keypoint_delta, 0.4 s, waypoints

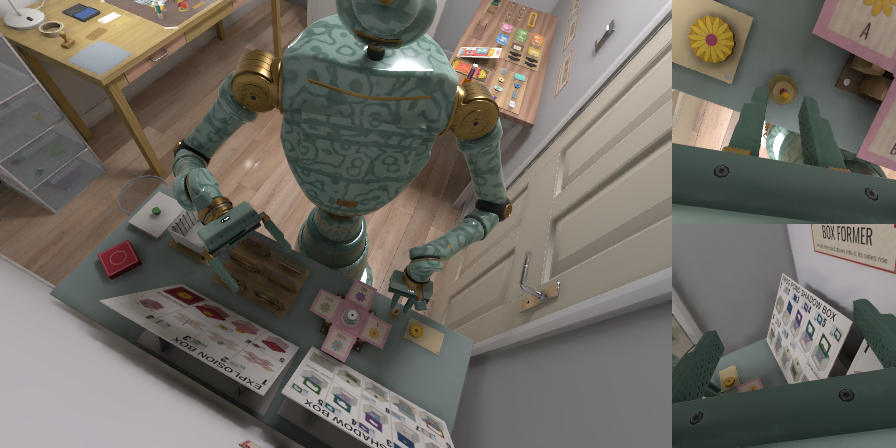R -82 572 242, 69 9 -72, -72 1 -69, 110. L 283 907 271, -8 95 -29, -96 1 29, 28. Base. Camera 963, 9 86 51, 99 -10 0

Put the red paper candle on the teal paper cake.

R501500501 L500519494497500501496501500
